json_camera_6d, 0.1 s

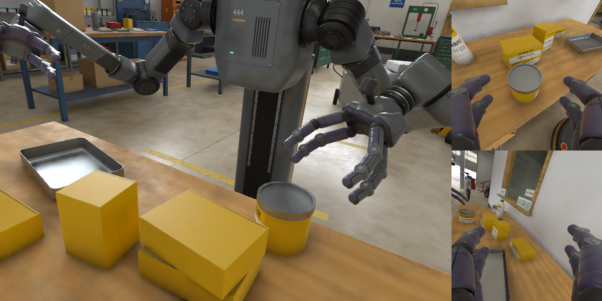R -482 -217 686, 40 46 -79, -83 -19 -53, 151, tips 22 -87 176, 22 87 176, -22 87 176, -22 -87 176. L 175 29 565, -77 63 -12, -44 -40 80, 138, tips 22 78 176, 22 -79 176, -22 -79 176, -22 78 176. Camera 384, 7 -91 -41
{"right": {"position": [-0.482, -0.217, 0.686], "rotation": [0.399, -0.864, -0.307, -0.826, -0.193, -0.530], "gripper": 0.151, "thumb": [0.022, -0.087, 0.176], "index": [0.022, 0.087, 0.176], "middle": [-0.022, 0.087, 0.176], "ring": [-0.022, -0.087, 0.176]}, "left": {"position": [0.175, 0.029, 0.565], "rotation": [-0.459, -0.670, -0.583, -0.443, -0.396, 0.804], "gripper": 0.138, "thumb": [0.022, 0.078, 0.176], "index": [0.022, -0.079, 0.176], "middle": [-0.022, -0.079, 0.176], "ring": [-0.022, 0.078, 0.176]}}

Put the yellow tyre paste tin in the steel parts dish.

{"right": {"position": [-0.482, -0.217, 0.686], "rotation": [0.399, -0.864, -0.307, -0.826, -0.193, -0.530], "gripper": 0.151, "thumb": [0.022, -0.087, 0.176], "index": [0.022, 0.087, 0.176], "middle": [-0.022, 0.087, 0.176], "ring": [-0.022, -0.087, 0.176]}, "left": {"position": [0.170, 0.036, 0.564], "rotation": [-0.458, -0.673, -0.582, -0.442, -0.395, 0.805], "gripper": 0.127, "thumb": [0.022, 0.072, 0.176], "index": [0.022, -0.073, 0.176], "middle": [-0.022, -0.073, 0.176], "ring": [-0.022, 0.074, 0.176]}}
